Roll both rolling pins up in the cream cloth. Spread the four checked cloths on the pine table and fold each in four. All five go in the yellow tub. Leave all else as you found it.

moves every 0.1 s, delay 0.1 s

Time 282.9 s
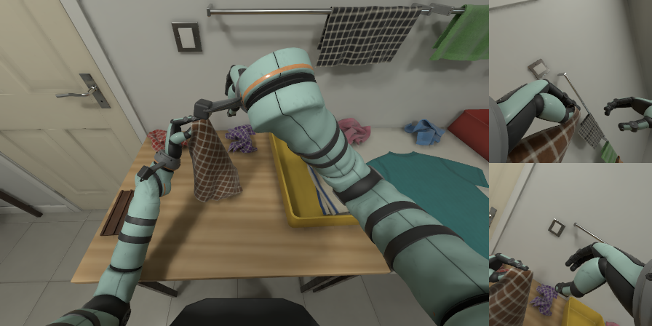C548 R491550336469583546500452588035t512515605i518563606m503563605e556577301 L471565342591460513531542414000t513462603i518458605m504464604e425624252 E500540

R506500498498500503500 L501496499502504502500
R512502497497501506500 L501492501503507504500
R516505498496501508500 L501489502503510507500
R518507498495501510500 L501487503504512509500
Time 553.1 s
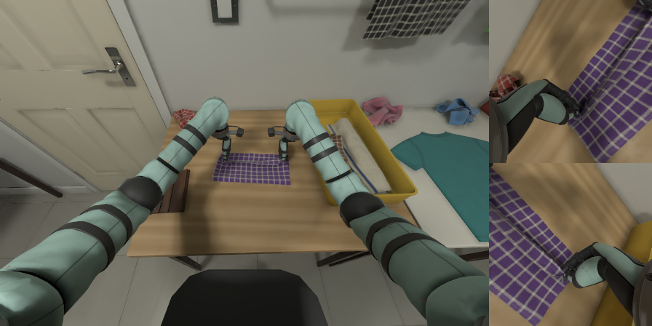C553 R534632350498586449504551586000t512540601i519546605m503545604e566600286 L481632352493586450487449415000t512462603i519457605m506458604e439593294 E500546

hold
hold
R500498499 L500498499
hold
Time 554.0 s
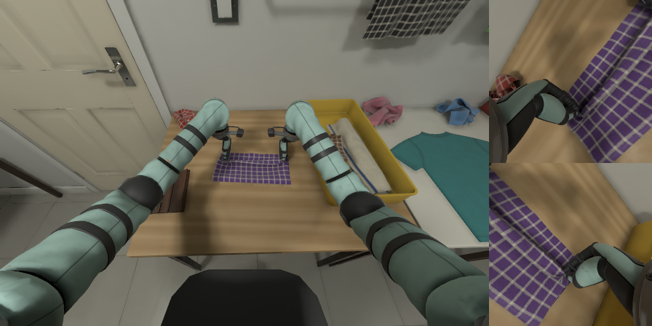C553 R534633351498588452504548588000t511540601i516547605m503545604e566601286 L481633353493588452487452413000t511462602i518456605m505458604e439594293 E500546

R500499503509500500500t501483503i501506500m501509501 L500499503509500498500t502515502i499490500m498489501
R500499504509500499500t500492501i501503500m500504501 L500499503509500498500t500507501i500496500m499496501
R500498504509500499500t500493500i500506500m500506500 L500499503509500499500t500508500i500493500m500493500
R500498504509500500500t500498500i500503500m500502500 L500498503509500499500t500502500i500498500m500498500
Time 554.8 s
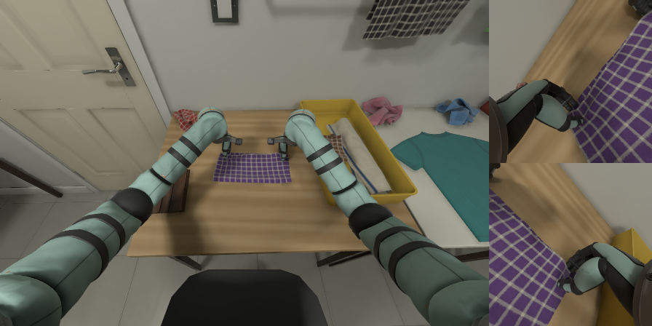C553 R534634356499598478505522597023t513522604i518557605m504558605e572605281 L481634359497598478485478403022t513478604i518443605m503443605e432599289 E500546

R500498505509500499500t500494500i500506500m500506500 L501498504509500499500t500507500i500493500m500493500
R500497504509500500500t500497500i500502500m500502500 L501498504509500499500t500502500i500498500m500498500
R500497504509500500500t500493500i500507500m500507500 L501497504509500498500t500507500i500493500m500493500
R500497504510500500500t500498500i500502500m500502500 L500497504509500498500t500502500i500498500m500498500
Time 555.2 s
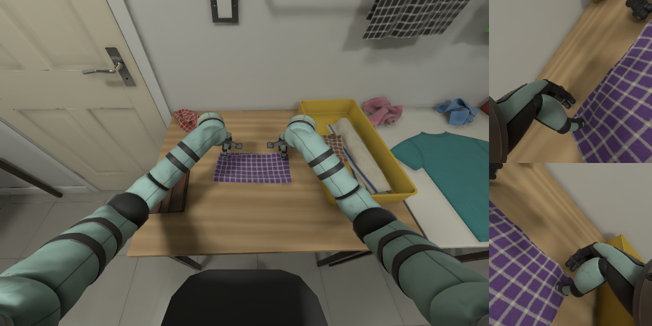C553 R535633359500600492505508600033t513516604i518562605m504562605e574606279 L482634361499600492485492401033t513483604i518438605m503438605e430601287 E500546

R500497505510500500500t500493500i500507500m500507500 L500497505509500499500t500507500i500494500m500493500
R500497504508500500500t500495500 L501497504508500499500t500506500i500495500
R500498502505500500500m500504500 L500498502505500499500
hold
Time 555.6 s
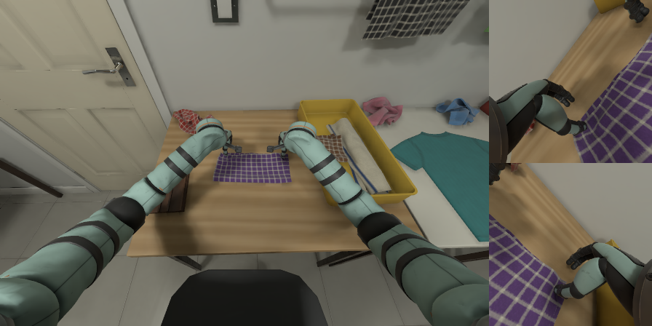C553 R535633362500600506505494600045t513511604i518568605m504568605e576607277 L482633364501600505485505401044t512489605i518432605m503432605e428603285 E500546

hold
hold
R500491498499497500500 L500492498500501500500
R500484497499494500500 L499485498500502500500
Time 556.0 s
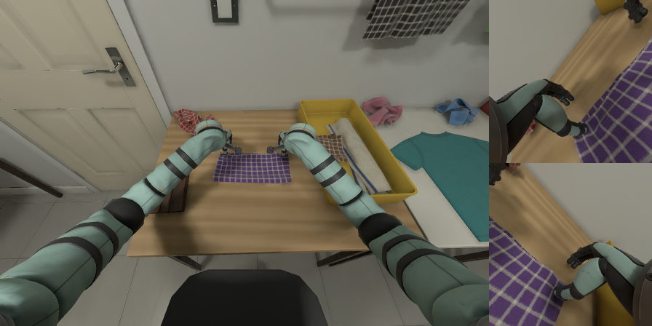C553 R535632362500600507504493600048t513509604i518570605m504570605e577607276 L482633365501600507485507401048t512491604i518430605m503430605e427603285 E500546

R500482496499491500500 L496481498500503500500
R500485495498488500500 L495479498500504500500
R501489495498487500500 L493480498500504500500
R501492495499487500500 L492483497500504500500t500499500i500501500m500501500
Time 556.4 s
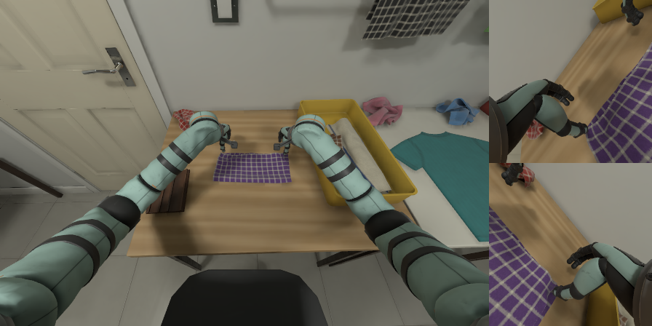C553 R535626360499600505489495599048t513509604i518570605m504570605e580605278 L481625364502600507480507402048t512491604i518430605m503430605e425601286 E500546

R501494494499486499500 L490484496501505500500
R500495493499485499500i500499500 L489485495501505500500
R500496493499485500500 L488487495500505500500
R501496492498484500500t500501500m500499500 L487488495500505499500t500499500
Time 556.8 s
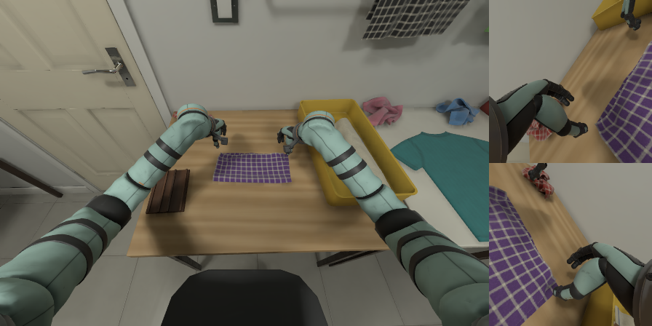C553 R535624358500600503467497594048t513509604i518570605m504570605e585603278 L476618363502600508473508404047t512490604i518431605m503431605e420600286 E500546

R501497492498484500500 L486488495501505499500i500501500m500501500
R501497492499484500500m500500501 L486488495501506500500
R501497492499484499500m500499500 L486489495501506500500t501495500i500503500m500502500
R501497492499484499500t500501500i500499500 L486490495501505500500t500499500i500501500m500501500
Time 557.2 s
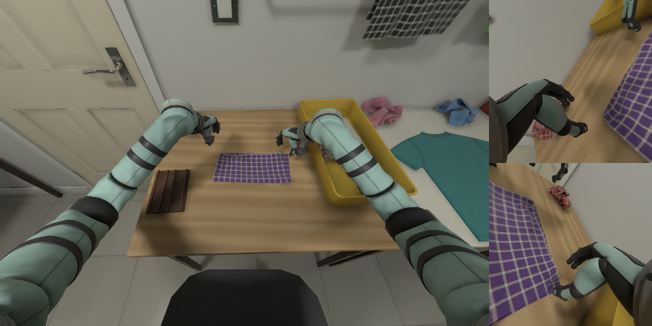C553 R536623355500600501445499583047t513509604i518569605m504569606e589600277 L470614361503600509464509407045t512490604i518432605m503432605e414598285 E500546

R500498492500485500500 L487490495501505500500
R501498492500485500500 L487491496500505500500
R501499492499484500500 L487491496500505499500
R501500492499484500500 L487491496501506499500
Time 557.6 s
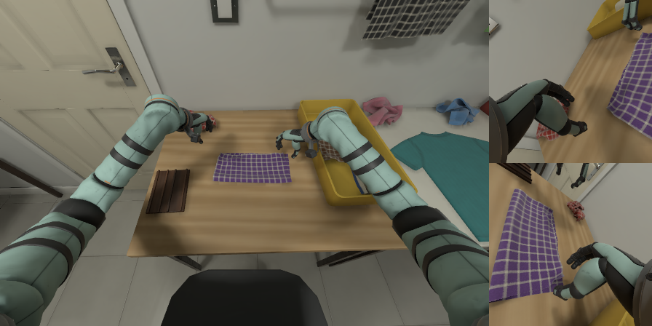C553 R536623351500600501426500567046t513510604i518568605m504568605e592598277 L464610360504599509457510410043t513488604i518433605m503432605e408597283 E500546

R501501491500483500500 L487491496501506500500
R501501491500482500500t500501500i500499500 L487491496501505500500
R501502491500482500500 L487491496501506499500
R501503491500483500500 L487492497501506499500
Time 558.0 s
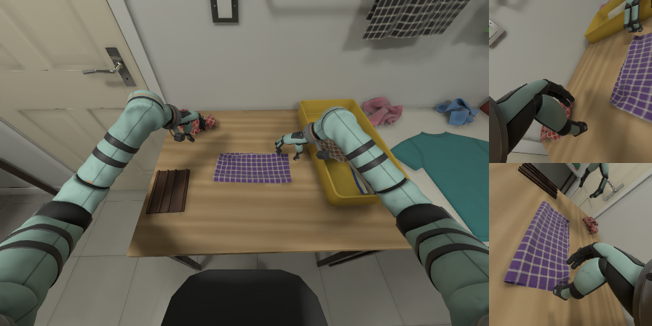C553 R536624348500600501411500545045t513510604i518568605m504568605e594597278 L458607358506599511450512414043t513489604i518433605m503432605e402595281 E500546

R501504491500484500500 L487492497500505499500
R501504492500484500500m500499500 L487492497500505500500
R501505493499486500500 L487493497501506500500
R500505495499489500500 L488494498501506500500
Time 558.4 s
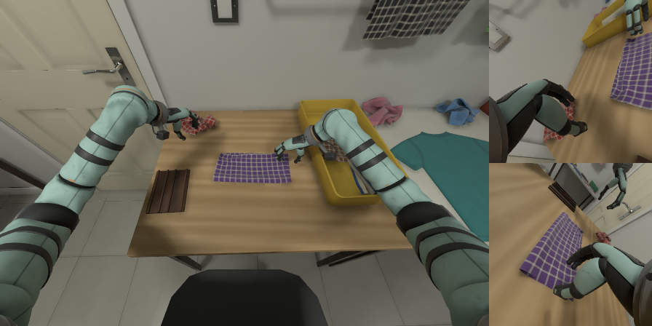C553 R537627345500600501402500521044t513511604i518568605m504568605e594596278 L453604357508599511442513419043t513489604i518433605m503432605e398593279 E500546

R500506496500491500500 L488494498500505499500
R501508497500493500500 L488495499500504499500
R501510497500495500500 L489496499500504500500
R501512498500496499500 L490496499500504501500
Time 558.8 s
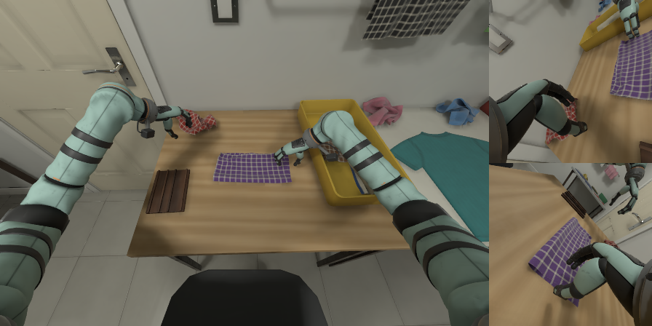C553 R537631343499600500400499509044t513511604i518568605m504568605e592596279 L447602357510599511437514424043t513489604i518433605m503432605e394591278 E500546

R500511498500497499500 L493496499500503500500
R500508499500498500500 L495497499500502500500
R501503499
L499499499
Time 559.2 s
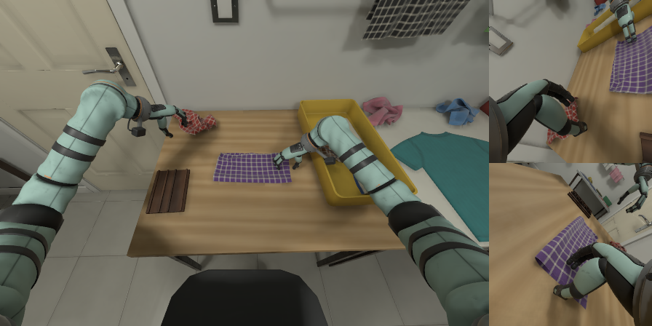C553 R537636343500600500400500504044t513511604i518568605m504568605e591598279 L444601357510599510433514427043t513489604i518433605m503432605e392590277 E500546

hold
hold
R501499499501500503500
R501500499501500506500
R501500499500500506500
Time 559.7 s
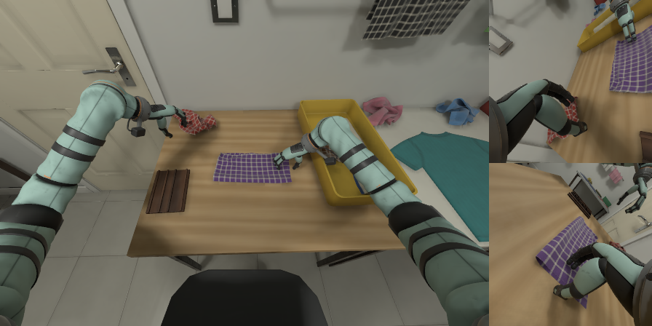C553 R537636343498600501400498504044t513511604i518568605m504568605e591598278 L444602357510599510433514427043t513489604i518433605m503432605e392590277 E500546

R501500499500500504500
R500500499500500502500
hold
hold
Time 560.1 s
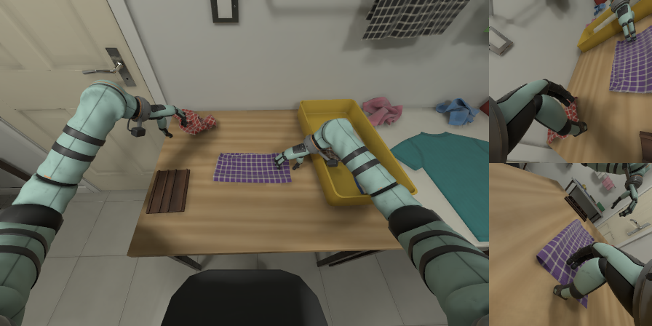C553 R537636343492600501400492504044t513511604i518568605m504568605e591600278 L444602357509599510433514427043t513489604i518433605m503432605e392590278 E500546

R500500499
hold
Rt500503500i500498500m500498500
R499500499t500505500i500497500
R498500499t500512499i500493500m500497500
Rt501522496i499487498m500494499
R498499499t502523495i499486497m500492498 L500498499
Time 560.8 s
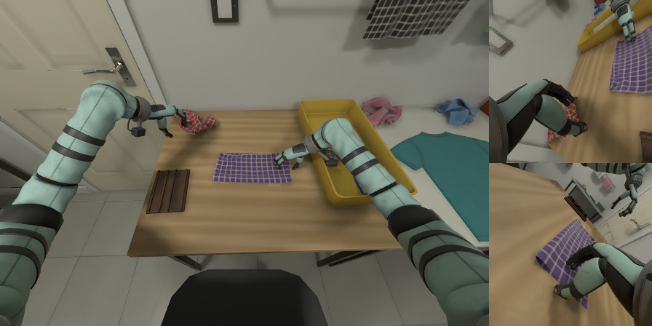C553 R537636343492600501400492504039t513513604i518565605m504566605e590599278 L444602357509599510433514427043t513489604i518433605m503432605e392590278 E500546

R497499499t502520494i500486497m500490498
Rt499490503i501504502m500500501
R498499499m500501502
R498500499t498486504i500507502m500501501
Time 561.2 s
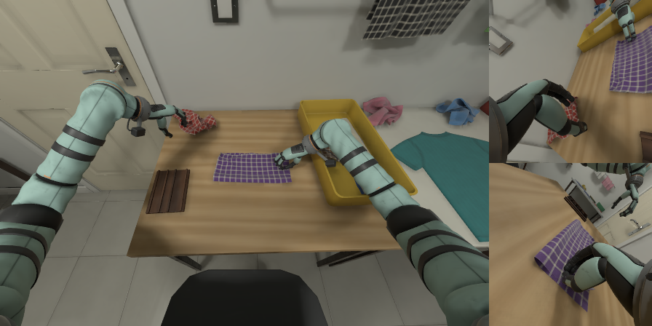C553 R536636343492600500400492504006t514535600i518551603m504557604e590600277 L444601357509599510433514427043t513489604i518433605m503432605e392589277 E500546

R499501499
R499501499t500497501i500498500m500498500
R499501499t500500501i500499500m499500500
Rt501507499i500495499m500498500
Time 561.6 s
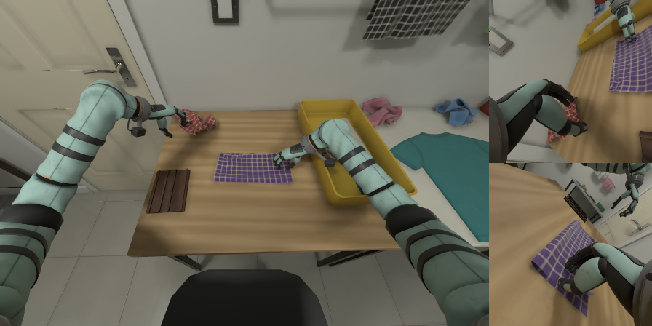C553 R535636344492600501400492504021t513524603i518558605m504558605e590600278 L444602358510599510433514427043t513489604i518433605m503432605e393590278 E500546

R499502499t500501500i500497500m500496500
R498501499t500506499i500495499m500497500
R498500499t500498501i500500501m500499500
R498500499t500501501i500497500m500496500
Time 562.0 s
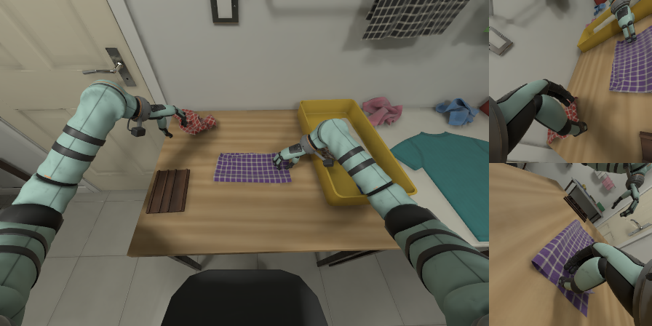C553 R534636343492600501400492504014t513527603i518553605m503555605e589600278 L444602358509599510433514427043t513489604i518433605m503432605e392590278 E500546

R498500499
R498501499t500502501i500495500m500496500
R498501499t500503500m500495500
R498501499t500505498i500497499m500498499
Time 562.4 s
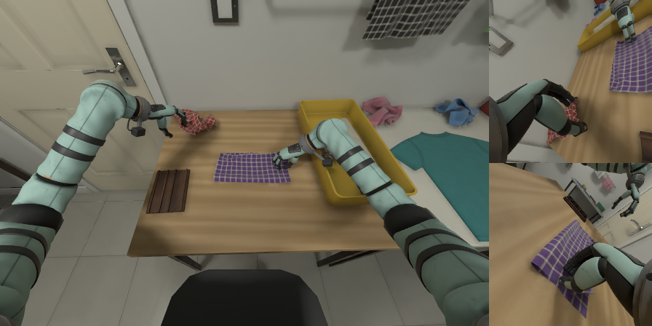C553 R533636344492600501400492504010t513528604i518550605m503551605e589600279 L444601357509599510433514427043t513489604i518433605m503432605e392590278 E500546

R498501499t502518493i499489495m500493497
R498501499t504528486i499482491m501490495
Rt504527485i499483491
Rt504522488
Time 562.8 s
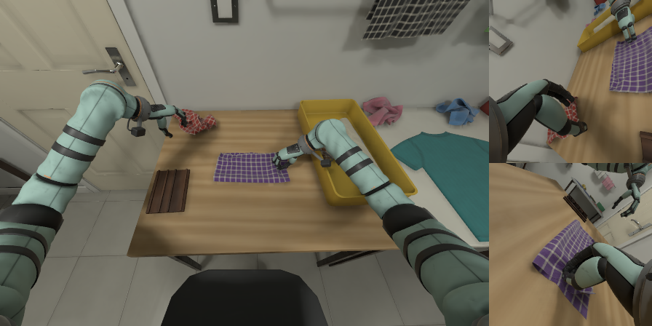C553 R533637343492600500400492504000t513539601i517545603m504545603e588600278 L444602357509599510433514427043t513489604i518433605m503432605e392589277 E500546

R500498499i500483492m500495498
Rt500493505i501501502m499501503
Rt500494505i500500502m499500503
Rt500497503i500498501m499499502
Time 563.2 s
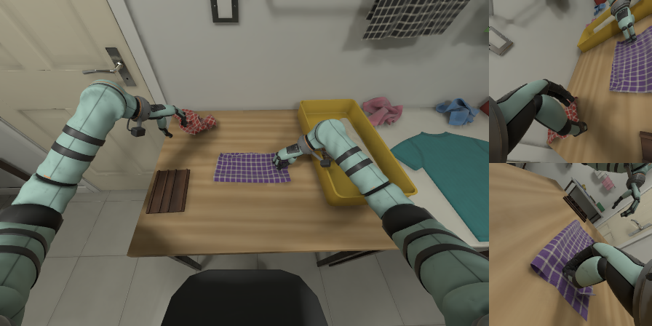C553 R532636343492600501400492504000t512541601i518545604m504544603e588600278 L444601357509599510433514427043t513489604i518433605m503432605e392589277 E500546

Rt500502501i500495500m500496501
Rt500503500i500494499m500495500
Ri500493498m500494500
R501500499t501508497i499491497m500497498
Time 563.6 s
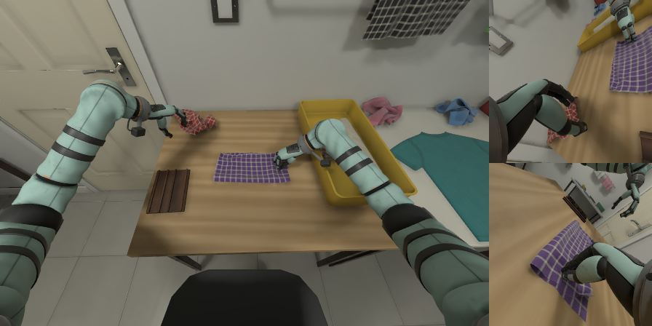C553 R532636344491600501400491504000t512538605i518545606m503542606e588600279 L444602357510599510433514427043t513489604i518433605m503432605e392590278 E500546

R501499499t503521490i498483492m501493495
Rt505534481i496475487m502488492
R501497499t506534480i496475486
R500495498
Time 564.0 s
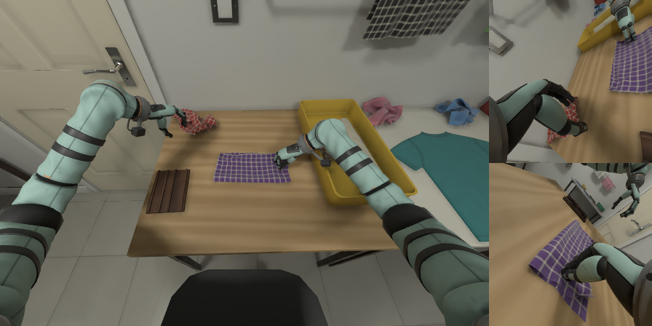C553 R532636343492600501400492504000t511541604i518542605m503540605e588600278 L444602357509599510433514427043t513489604i518433605m503432605e392589277 E500546

R500494498i497479487m502488493
R500494499t506530482
R499492499i496480488
R498489499t501494501i500503501m501502500
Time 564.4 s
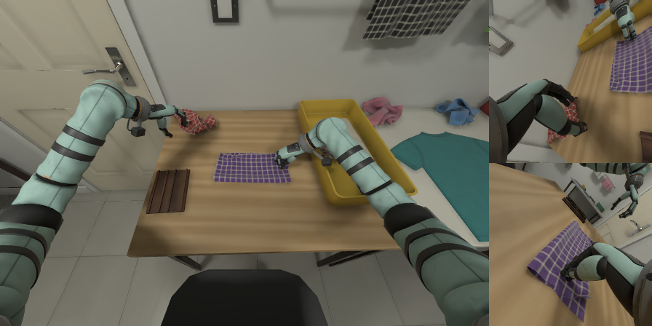C553 R532635343492600501400492504000t511544603i518539604m503539605e589599279 L444601357509599510433514427043t513489604i518433605m503432605e392589277 E500546

R497487499t501493501
R494486499t501494501
R494487499t501505497i499494498m500498499
R497492499t501506497
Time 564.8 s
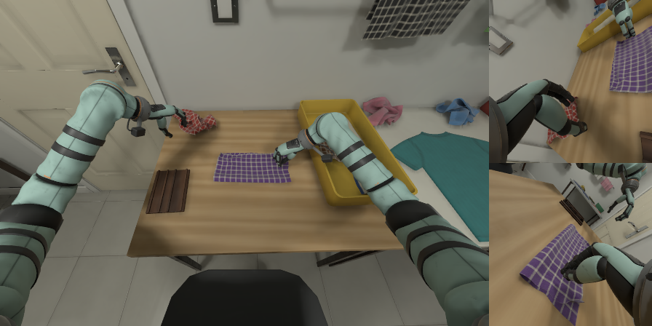C553 R531629343492600501400492504000t512541603i519543606m504541605e589598280 L444601357509599510433514427043t513489604i518433605m503432605e392589277 E500546

Rt500499499i500497499m499500500
Rt500495500i501501500m499501501
Rt499496500
Rt499498500i501501500
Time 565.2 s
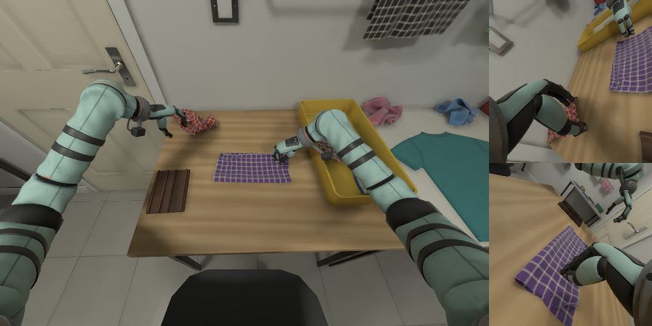C553 R530628343492600501400492504000t511540602i519540605m503540604e589597281 L444602357509599510433514427043t513489604i518433605m503432605e392589277 E500546

Rt499499500
R499498500 L503499498500501500500t500501500i500499500m500499500
R496496502500500499500t499496500i502505501m499504501 L511502494500505501500
R493495504t498492501i502507502m499506501 L520505491499509501500t500502500
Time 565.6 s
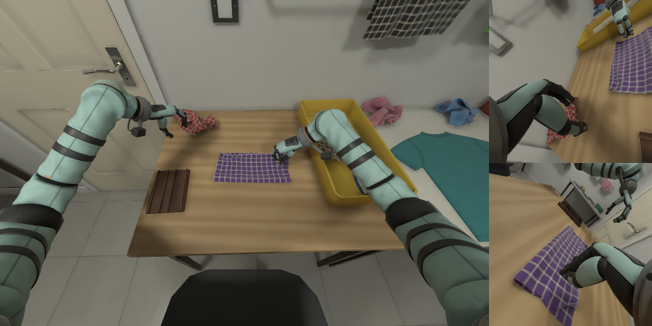C553 R529628344492600500400492504000t511540602i519539605m503540605e589597281 L445602357509599510432514428044t513489604i518432605m503432605e392590277 E500546

R491494506500500499500t498484501i502514503m499513502 L528509488498512501500i500499500m500499500
R489494508500500498500t499490501i502509502m499506501 L534511485498514502500i500498500m500499500
R487494508500500498500t500490500i500512501m501508500 L536512485499515502500m500499500
R487495507500500498500t501498501i499506500m501503500 L535512485499515502500t500501500m500499500
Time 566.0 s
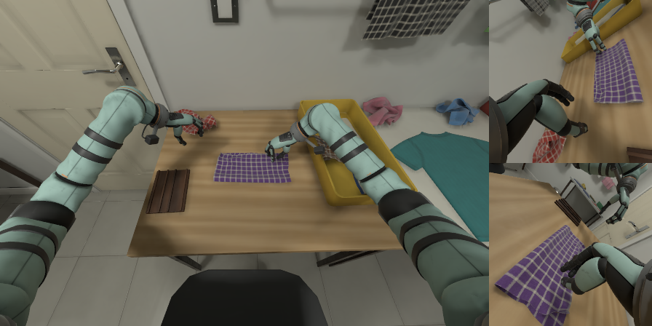C553 R525626347494600500400494504007t510528602i521547607m501549606e585595285 L458607351508599506419510442047t512490604i518431605m503431605e396591280 E500546

R487496507501500498500t501493501i499512500m501508500 L535512485499515502500e521508509
R486497506501500498500t502498501i500507500m501503500 L535512486499515502500
R486498506t501493501i499509499m501507500 L536513486499515502500
R485499506500500499500t501499501i499502499m501501500 L536514486499516502500
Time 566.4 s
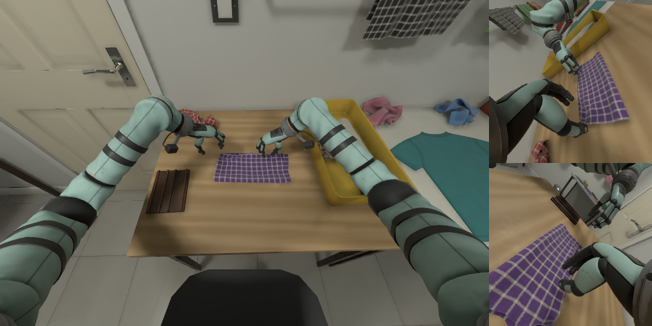C553 R519625351497600500400497504020t511523603i520555607m503555606e580592289 L474613345506600503408506462048t512491604i518430605m503430605e405594283 E500546

R485500507t501494501i499506499m500506500 L537514486499516502500
R484501506500500499500t501499500i499501499m500501500 L537513486499516503500
R485501505500500498500t501494500i499506499m500507499 L535513487500515503500
R486501505t501499500i499501499m500501499 L532514488500513502500e528506506
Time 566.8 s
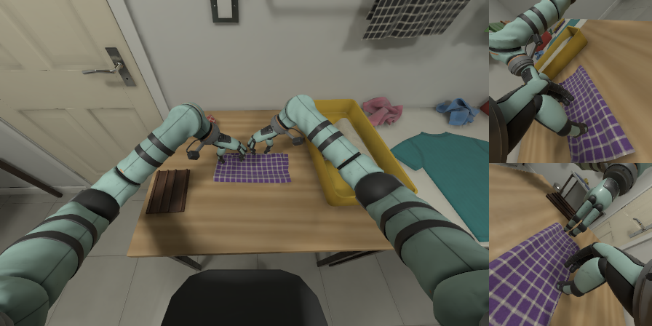C553 R512626354499600499400499504028t512519604i518560606m503560606e573590293 L490620339502600500401502486048t512491604i518430605m503430605e415596288 E500546

R488502503t501494500i500506499m500506499 L527513490500510501500
R490503502t500498500i500502500m500502500 L522513493500508501500
R492506501t500493500i500507500m500507500 L517512495500505500500
R494509500t500497500i500503500m500503500 L513511495500503500500
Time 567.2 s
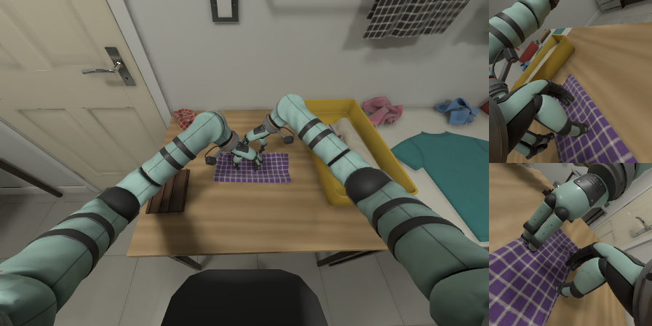C554 R507628356500600500400500504037t513515604i518564605m503564605e567589295 L501627335500600500400500501048t512491604i518430605m503430605e426597289 E500546

R495510499t500495500i500505500m500505500 L509511496500502500500
R498510499 L505510498
R499510499 L502509499
R500509499 L500508499
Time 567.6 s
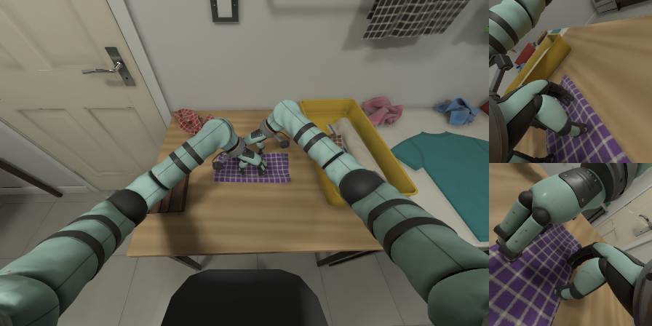C554 R505632356500600500400500504046t512510604i518569605m503569605e564590295 L505631334500600500400500504048t512491604i518430605m503430605e430599289 E500546

R500506499 L500506499501501500500
R500503499 L500503499
hold
hold
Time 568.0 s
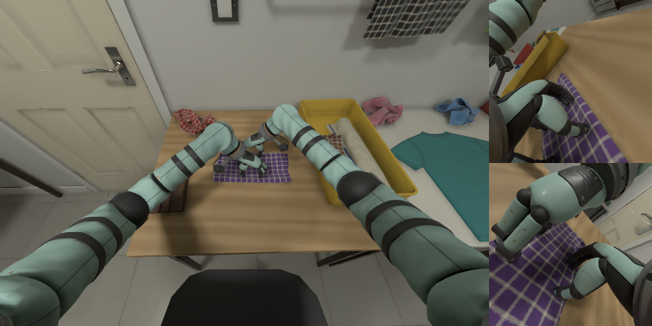C554 R505636356500600500400500504048t512509604i518570605m503570605e563591294 L505635334500600500400500504048t512491604i518430605m503430605e430600288 E500546

R500498499 L500500499
L500501499
R499498499
L500499499
hold
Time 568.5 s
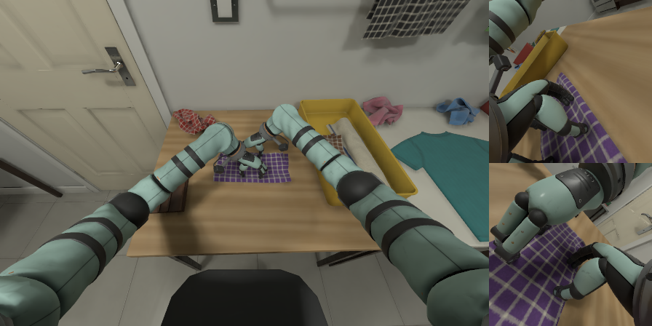C554 R505636356500600500400500504048t512509604i518570605m503570605e563591294 L505636334500600500400500504048t512491604i518430605m503430605e430601287 E500546

hold
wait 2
R501498498
hold
R500498498
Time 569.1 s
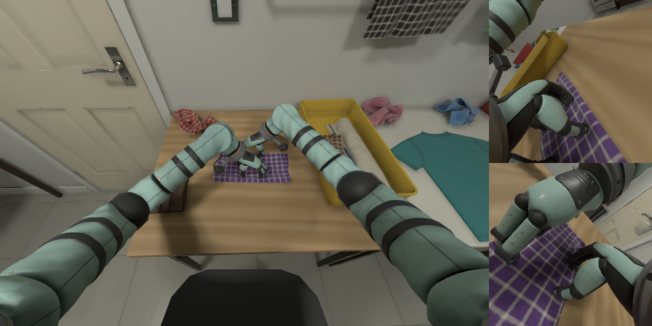C554 R505636356500600500400500504048t512509604i518570605m503570605e563591294 L505636334500600500400500504048t512491604i518430605m503430605e431601287 E500546

hold
R500498499
hold
L499499499
R500499498 L499500499
R500501498t500503500i500499500m500499500 L500501499t500497500i500502500m500501500
R500501499t501507500i500496500m500498500 L500502499t501492499i500505500m500503499
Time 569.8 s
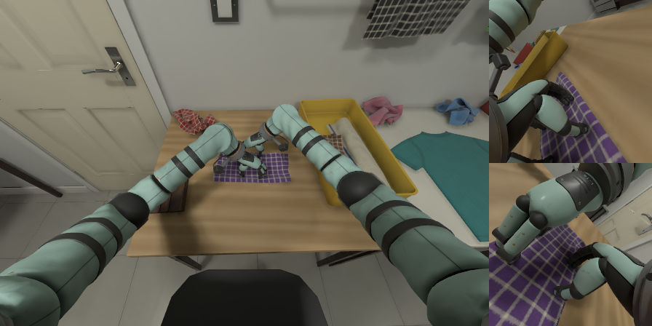C554 R505636356500600500400500504048t512509604i518570605m503570605e563591294 L505636334500600500400500504048t512491604i518430605m503430605e430601287 E500546

R500501499t500503500i500499500m501500500 L500502499t501486499i500509500m500504500
Rt500506500i500496500m500498500 L500502499m500505500
Rt500508499i500495499m500497500 Lt500492499m500504500
Rt500506499i500496499 Lt500497500i500504500m500504500
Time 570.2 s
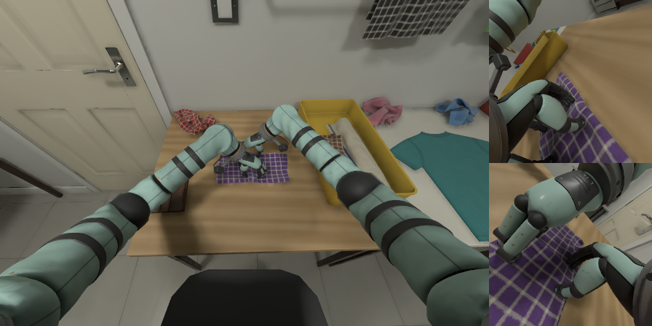C553 R505636357500600500400500504042t513513604i518567605m503568605e563591295 L505636335500600500400500504031t513480604i518436605m503435605e431601288 E500546

Rt501509499i500494500m500496500 Lt500501500m500502500
Rt501506499m500496500 Lt500504501i500501500m500500501
R501501499t500503500i500498500m500497500 Lt500507501i500498500m500497500
Ri500498500m500497500 Lt500508501i500497500
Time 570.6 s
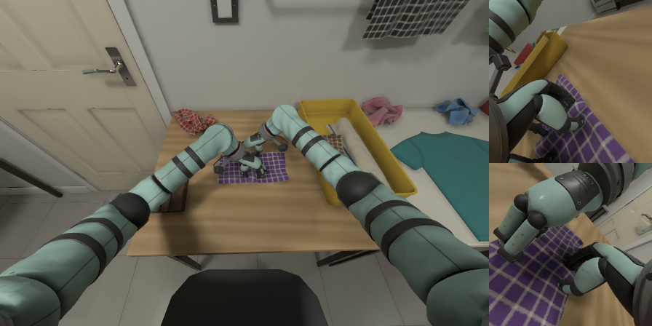C553 R505636357500600500400500504029t513522603i518562605m503564605e563591295 L505636335501600500400501504030t513480604i518437605m503437605e431601288 E500546

Rt500498501i500499500 Lt500508500i500497500m500497500
Lt500508501
L499501499t500508501i500497501m500498501
hold
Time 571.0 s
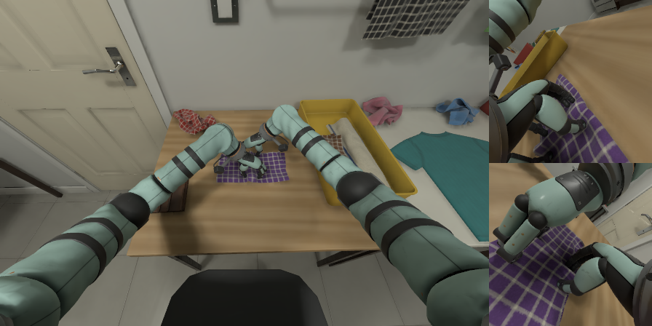C553 R505636357499600500400499504028t513521604i518562605m503563605e563591295 L505636335500600500400500504038t513486604i518436605m503435605e431601288 E500546

Rt500498500 Lt500498500i500501500m500500501
Rt500496500i500501500m500500501 L500502499t500491499i500504500m500502500
Rt499494501i500502501m500501501 Lt501485498i500507499m500504499
Lt501483497i500509499m500505499
Rt500497500i499500500m500499500 Lt501483496i500512498m500507499
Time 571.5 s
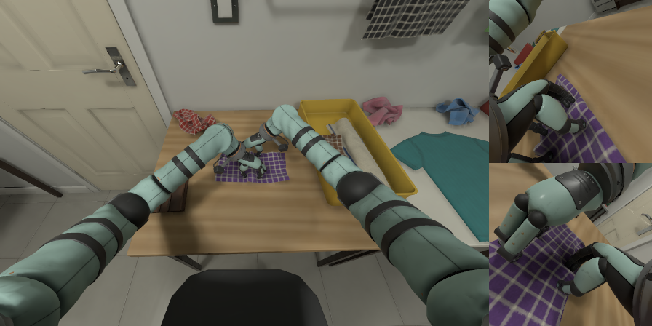C553 R505636357500600500400500504031t513519604i518562605m503563605e563591295 L505636335500600501400500504033t513482604i518437605m503436605e431601288 E500546

Rt500499500 Lt501491498i500508499
Rt500501500i500498500m500499500 Lt500496499i500506499m500504500
Rt500508499i500494499m500498500 Lt500501501i500502500
Rt501516497i500489498m500495499 Lt500503501i500500501
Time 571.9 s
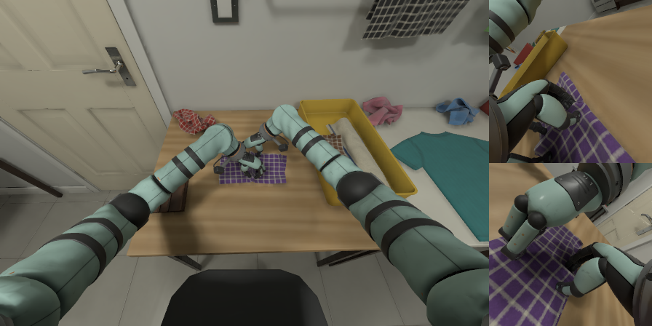C553 R505636356500600500400500504032t513517604i517562605m503562605e563591294 L505636335500600500400500504012t514468602i518446604m503442604e431601287 E500546

Rt502521494i500486496m500494498 Lt500504502
Rt502522493i500486496m500492498
R500500499t501512496i500491498 Lt499505502i500498501m500500501
Rt500503500i500497500m500498501 Lt499506501i500496501m500499501
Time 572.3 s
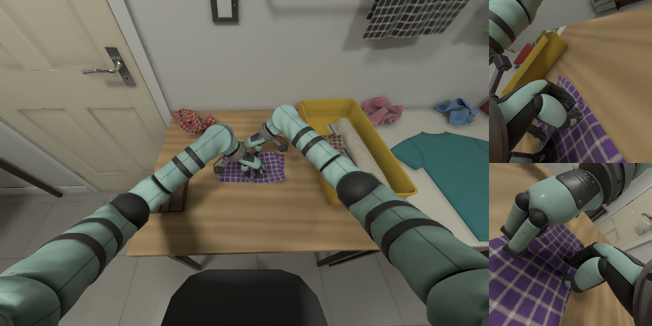C553 R505636356500600500400500504005t514535600i518549603m503556603e563591294 L505636335500600500400500504014t513472603i517447605m503443604e431601287 E500546

R500500499t500498501i500499500 Lt499507501
R500501499t499497502i500500501 Lt500507501i500495501
Rt499496502i500501501 Lt500506501
Rt499496501m500501501 L500501500t500504501i501497501m500501501
